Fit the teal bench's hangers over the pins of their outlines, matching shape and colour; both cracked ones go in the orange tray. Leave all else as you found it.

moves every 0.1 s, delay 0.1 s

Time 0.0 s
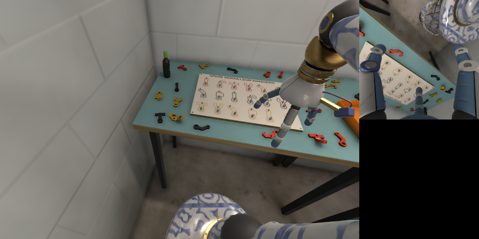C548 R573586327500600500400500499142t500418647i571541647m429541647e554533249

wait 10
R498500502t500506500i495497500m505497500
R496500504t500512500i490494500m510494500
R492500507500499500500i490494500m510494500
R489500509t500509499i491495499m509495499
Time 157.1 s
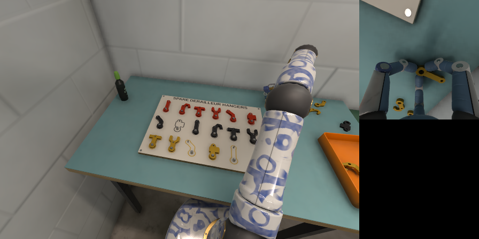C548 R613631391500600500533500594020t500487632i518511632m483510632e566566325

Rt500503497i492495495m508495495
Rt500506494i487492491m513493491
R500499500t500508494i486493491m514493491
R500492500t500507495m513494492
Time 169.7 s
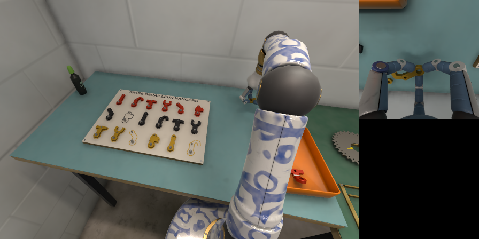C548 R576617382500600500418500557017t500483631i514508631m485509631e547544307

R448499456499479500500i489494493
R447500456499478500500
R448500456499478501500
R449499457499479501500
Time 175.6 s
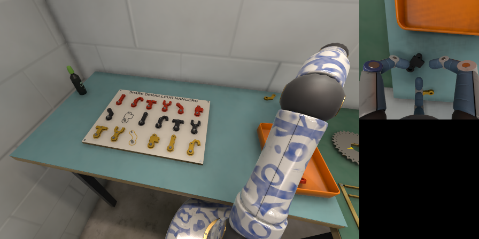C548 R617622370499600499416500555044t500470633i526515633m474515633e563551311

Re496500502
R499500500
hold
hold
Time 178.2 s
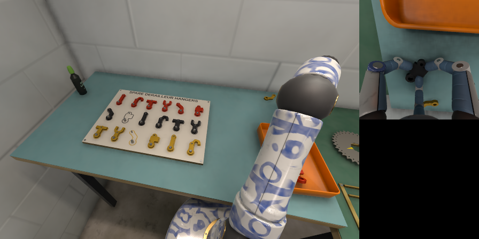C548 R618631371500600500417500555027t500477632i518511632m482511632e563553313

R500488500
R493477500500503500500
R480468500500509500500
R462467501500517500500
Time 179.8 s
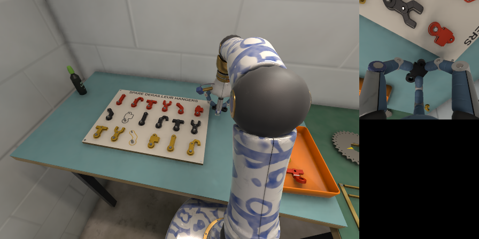C548 R537616372501600500527500596026t500478632i518510632m482510632e529537293

R428500500500533501500
R429500500500532501500
R428500501500532501500
R429500501500533501500
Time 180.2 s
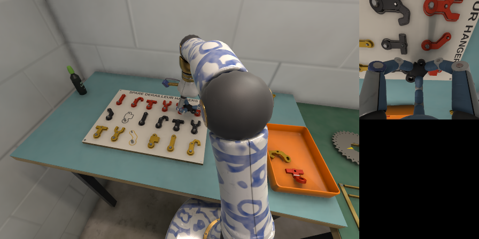C548 R507616372501600500568500574026t500478632i518510632m482510632e519539293

R430500501500533501500
R430500500500532501500
R429501500500532501500
R431503501501531500500
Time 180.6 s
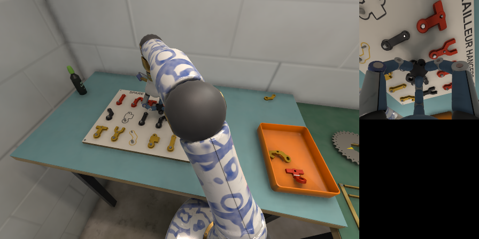C548 R477616372501600499594500535026t500478632i518510632m482510632e505546297

R435507501501530500500
R447511500500524501500
R467514500500516501500
R485512501500508501500
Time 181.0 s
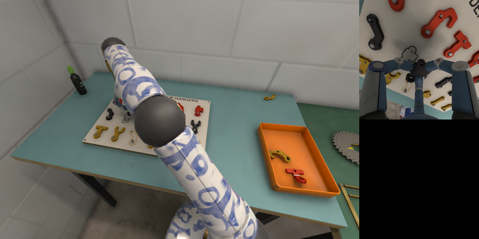C548 R451618372501600499600499494026t500478632i518510632m482510632e491559303

R495508501500503501500
R499504501
hold
hold
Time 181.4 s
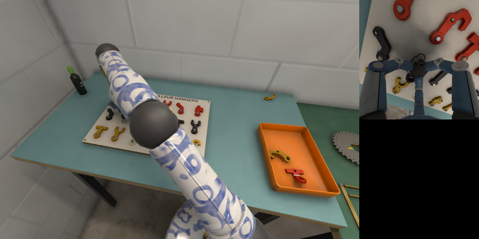C548 R446622373501600499599499487026t500478632i518510632m482510632e488562304

hold
R500501499500503500500
R500503499500506500500
R500504499500505500500
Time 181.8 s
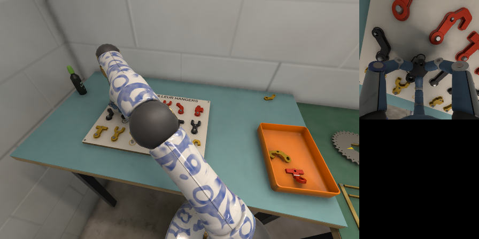C548 R446623373500600499599500484026t500478632i518510632m482510632e488562304

R500504500
R500505500
R501507500e496502497
R501508500
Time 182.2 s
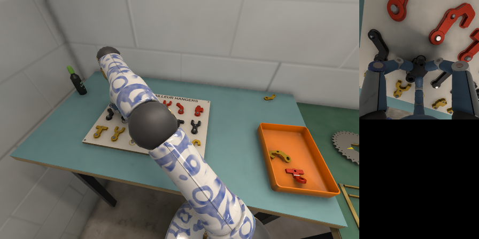C548 R446625373500600499598500481026t500478632i518510632m482510632e488562303

R500508500
R500505500
hold
hold
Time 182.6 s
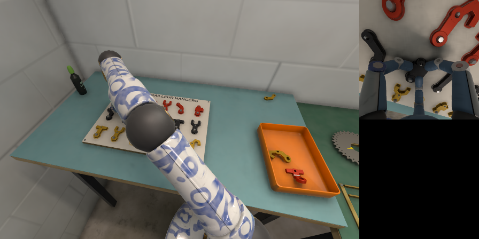C548 R446628373500600499598500481026t500478632i518510632m482510632e487562303

hold
R500499500t500503499i495497497m505497497
Rt500500499i499500500m501500500
R500499500t500499500i501500500m499500500
Rt500498500i502501500m498501500
R500499500t500498500i503501500m498501500
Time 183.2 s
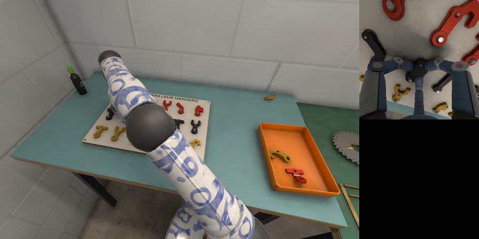C548 R446627373500600499598500481028t500477632i518511632m482511632e487562303

R500498500t500497500i503502500m497501500
R501492500t500492501i508504500m491505500
R502485500t500490506i512507507m484509507
R509474501500498500500t500484513i512507512m482510513
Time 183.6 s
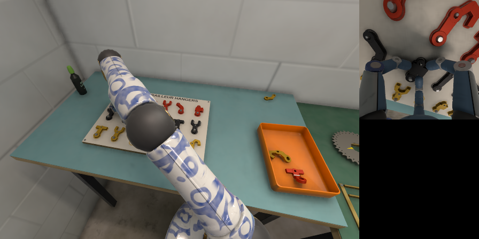C548 R446626373500600499598500481036t500473632i522513632m478512632e487562303

R520468503500494499500t500487513i513508514m489507512
R538471506501488499500t500491508i509505509m493504508
R554480509501484499500i505503504m498501503
R563489510501481498500
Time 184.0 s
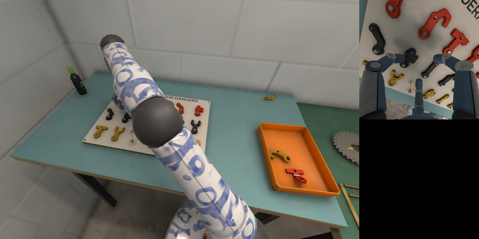C548 R455615374501600500600499490072t500457646i538522646m461522645e492557302

R567495511501480497500
R567498510500480497500t500498500
R567499510500480497500
R567499510501480497500
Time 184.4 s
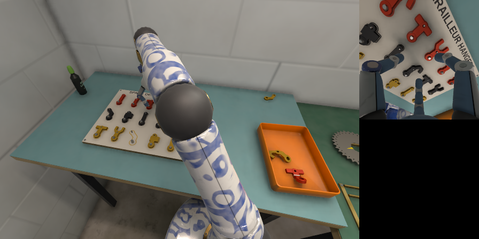C548 R482612378503600502598497518074t500456646i539522647m460523646e504548300

R567500510500480497500
R567500510500480497500
R566500511500480497500
R566499510500480497500
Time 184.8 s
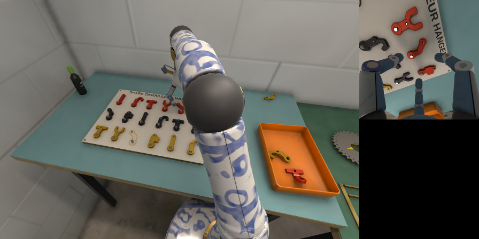C548 R510612382506600503589494545075t500454646i539522647m460523646e515543300

R567499510500479496500
R567500510500479496500
R566500510500480497500
R567500511499480497500e519506514
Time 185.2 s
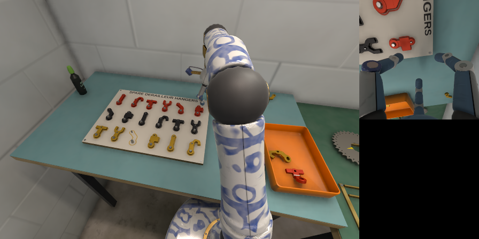C548 R538612386508600505571490570075t500454646i539522647m460523646e525542303

R567500511499480496500
R566500510499480496500
R567500510500480496500
R568500510500480496500
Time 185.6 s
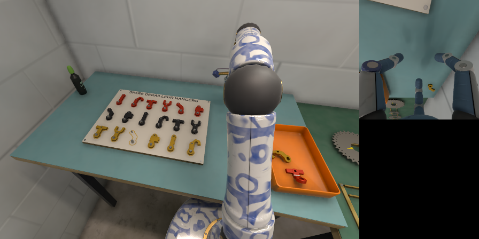C548 R565612391511599506548489587075t500454646i539522647m460523646e534546310

R566500510499480496500
R566500510499480496500
R566502510499480496500
R563505509499481496500
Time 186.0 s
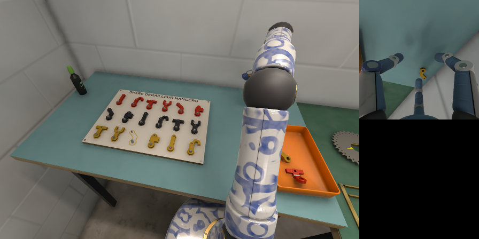C548 R593612395513599508521489597075t500454646i539522647m460523646e548552318

R556509509499483496500
R539512506500488497500
R523513504500493498500
R509509502500496499500
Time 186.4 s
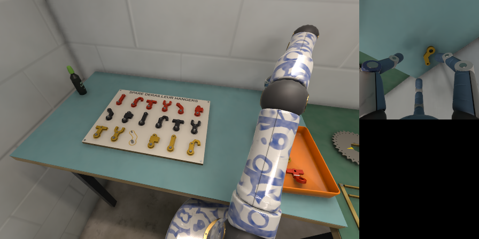C548 R616616398515598510497491600075t500454646i539522647m460523646e563564324

R503505501
hold
hold
hold
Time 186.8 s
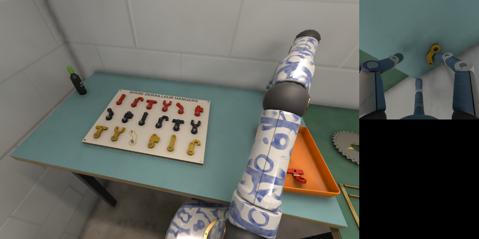C548 R618618399516598510493491599075t500454646i539522647m460523646e564565325

hold
R499504500
R499509501
R499513501500501500500
R500513501
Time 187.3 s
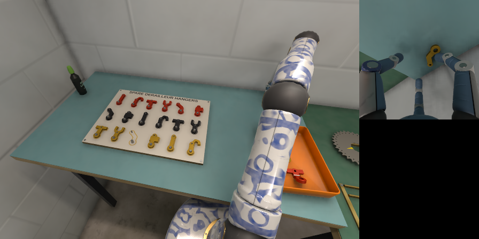C548 R618620399516598510493491599075t500454646i539522647m460523646e564565325

R500511500
R500507500
R499504496500499500500
R499503491
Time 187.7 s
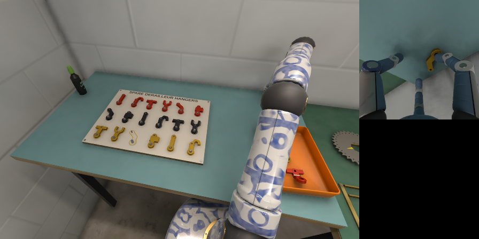C548 R618624399516598510494490599075t500454646i538523646m460523646e563565325

R498502487
R497500484i502499500
R496500483
R496500483
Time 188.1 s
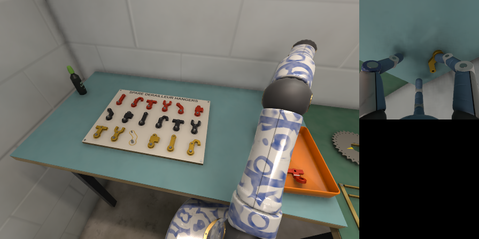C548 R617625394516598511493490599075t500454646i539523646m460523646e561560321

R497500484e490488491
R497500485
R498500490i501499500
R499499494
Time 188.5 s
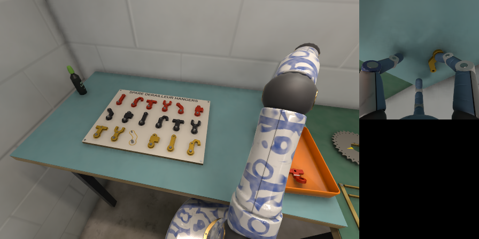C548 R616625388516598511493490599075t500454647i540523646m460523646e557554317

R500496498i501499501
R500492499
Ri499500500
R500497500
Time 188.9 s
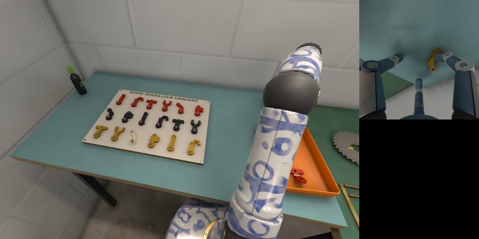C548 R615623386516598510493490599076t500454647i541522647m460523646e557552315

hold
hold
R500498500t500503499i497499498m503499499
R499496500t500508494i493496492m507496493
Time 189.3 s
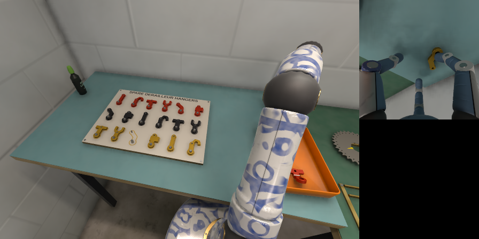C548 R615622386516598510493491599075t500454647i539522647m460523646e557552315

R498495501499497500500t500511489i489494486m510494488
R496495502498494501500t500512488i490494489m511494488
R493496504496490502500t500511491i491495493m510495492
R491497505495486503500i491495498m510495497
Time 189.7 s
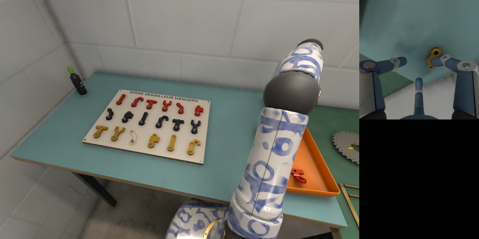C548 R614621386515598510489492599051t500466637i528516635m470517636e557553316

R490498507495483504500i494497499
R488499508495480505500t500502500i495497500
R488501507495481505500t500504500i498499500
R489502506495482505500t500495502i497498499m503498499
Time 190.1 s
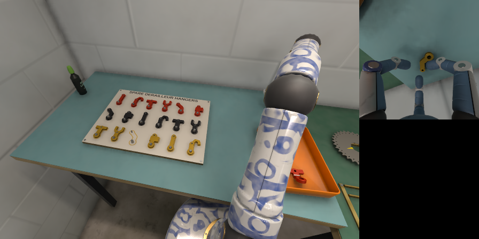C548 R610620389508600505466498594034t500473632i521512633m480512633e560556319

R490504505496485504500t500502498i494497496m506496496
R493506504498489504500t500501499i499499499m501499499
R495506503499493503500t500507497i496498498m503498498
R498506502499496501500t500508497i494497497m505497497
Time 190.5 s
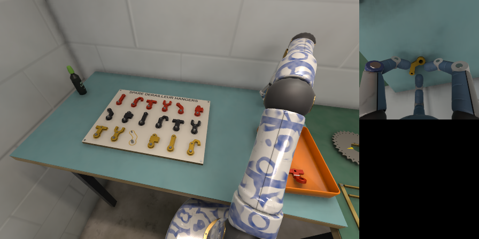C548 R606621391501600500447500585027t500474632i517510631m484509631e563561322

R499505501t500502501i503502502m497502502
R499503500
Ri506503503
hold
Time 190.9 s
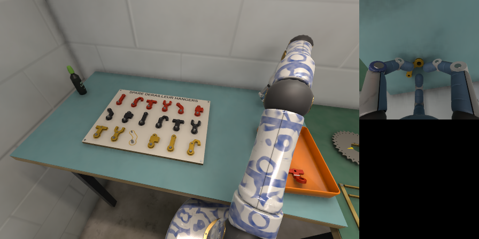C548 R605623392500600499444501583024t500479632i517510631m483510632e563562322

hold
R500505500
R501510500500501501500
R501514500
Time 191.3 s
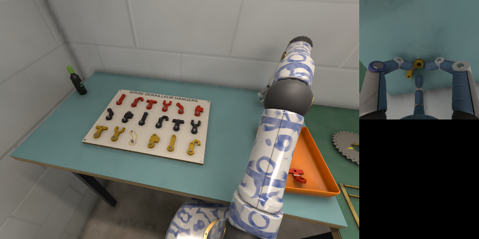C548 R605625392500600500444501583029t500477633i519511633m480511633e563562323

R500515500
R499512500
R500508500
R501504500
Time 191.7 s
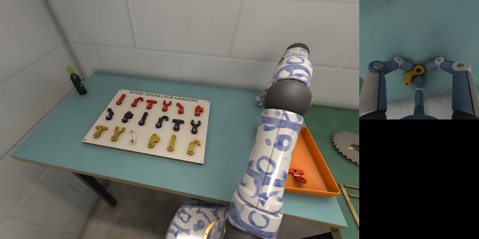C548 R605630392499600499445500583029t500477633i519511633m480511633e563562323

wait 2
Rt500506500i496498500m504497500
hold
Ri496498500
Rt500504500i496498500m504498500
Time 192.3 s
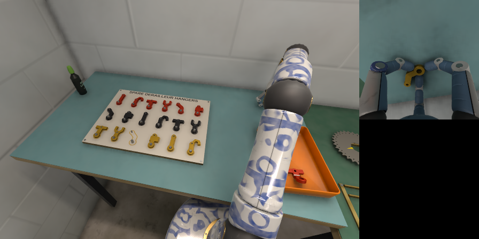C548 R605631392500600500445500583023t500482632i517510632m483510632e563562323

Rt500498500i500499500m500499500
Rt500502498i495497497m505497497
Rt500506495i490494492m510494492
R500501499t500510493i486493490m514492490
R500497499i488493491
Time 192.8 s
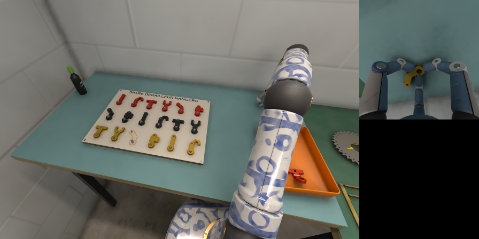C548 R605631392500600500445500583018t500483632i515508632m485509632e563563323

R499489500t500509495i488494493
R495479499500499500500
R486470495500497500500
R471468489500493500500
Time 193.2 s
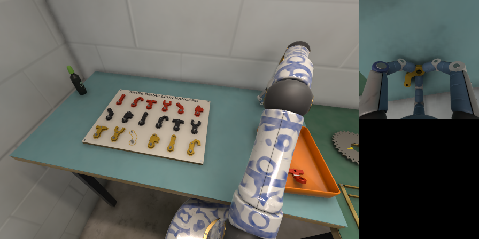C548 R604627391500600499444500583017t500483631i514508631m485509631e563562322

R454475483500488500500
R443484480500486500500
R438492478500485500500
R437497477500484500500
